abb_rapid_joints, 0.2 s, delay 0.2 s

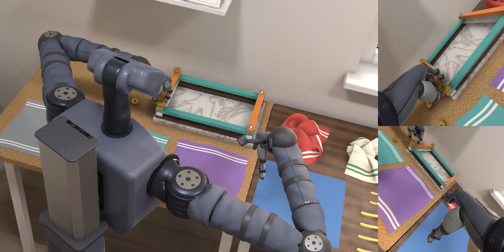R joints 92 83 -78 133 -86 64 -170, 405 -245 932, 0 0 -100, 74 67 0, 96, tips 15 -12 123, 21 106 124, 4 106 125, -13 107 122, -28 104 102. L joints 84 59 -83 135 53 -86 79, 455 194 872, 0 0 -100, -100 -5 0, 4, tips 4 -34 124, 26 -62 125, 6 -44 70, -10 -42 62, -22 -40 56. Torso joints 563. Base. Camera -674 -733 2144, 59 42 -69, 63 -77 8
T_ROB_R: MoveAbsJ [92.1,82.8,-78.1,132.9,-86.3,63.5,-169.9], vmax, fine, tool0;
T_ROB_R: g_MoveTo 96.0;
T_ROB_R: Set_thumb [15.0,-12.0,123.1];
T_ROB_R: Set_index [21.1,105.6,124.2];
T_ROB_R: Set_middle [4.0,106.3,125.3];
T_ROB_R: Set_ring [-12.5,106.7,121.6];
T_ROB_R: Set_little [-28.1,104.4,102.2];
T_ROB_L: MoveAbsJ [84.3,59.3,-83.0,135.3,53.2,-86.3,79.0], vmax, fine, tool0;
T_ROB_L: g_MoveTo 4.4;
T_ROB_L: Set_thumb [3.8,-33.7,124.2];
T_ROB_L: Set_index [26.5,-61.8,125.3];
T_ROB_L: Set_middle [6.5,-44.4,70.0];
T_ROB_L: Set_ring [-10.1,-42.1,61.6];
T_ROB_L: Set_little [-21.9,-40.5,55.5];
Set_torso [563.2];
Set_base [0.0,0.0,0.0];

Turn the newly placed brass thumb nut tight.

T_ROB_L: MoveAbsJ [84.2,59.4,-83.0,135.3,53.1,-86.2,78.9], vmax, fine, tool0;
T_ROB_L: g_MoveTo 5.9;
T_ROB_L: Set_thumb [-1.7,-31.9,124.2];
T_ROB_L: Set_index [31.5,-62.3,125.1];
T_ROB_L: Set_middle [6.5,-44.4,69.3];
T_ROB_L: Set_ring [-10.2,-42.1,61.7];
T_ROB_L: Set_little [-21.1,-40.6,54.7];
